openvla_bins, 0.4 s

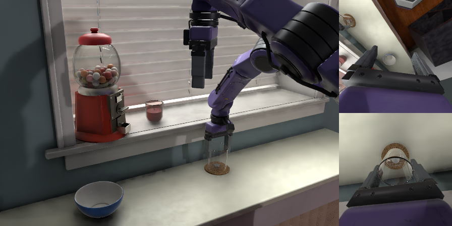R 188 151 1266, 0 95 32, -88 15 -45, 80. L 80 -84 783, 0 95 32, -29 31 -91, 94. Camera 1273, 0 -95 -32

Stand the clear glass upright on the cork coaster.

128 125 127 128 128 128 255 128 128 128 128 128 128 255
